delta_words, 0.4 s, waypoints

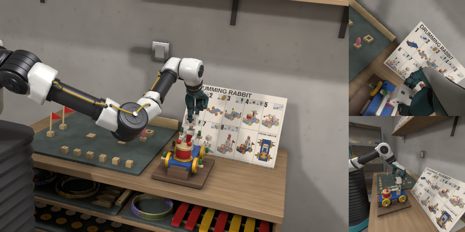R 111 482 1435, 5 100 -8, 30 7 95, 33, tips 15 22 124, 23 69 126, 6 70 125, -11 43 56, -22 42 51. Base. Camera 690, 3 32 95, 100 -9 0

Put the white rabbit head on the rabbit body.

R down 3 away 2 tipnear 3 tipright 2 close 15t502523493i498487497m500491497r500500500l501500500 B500500500
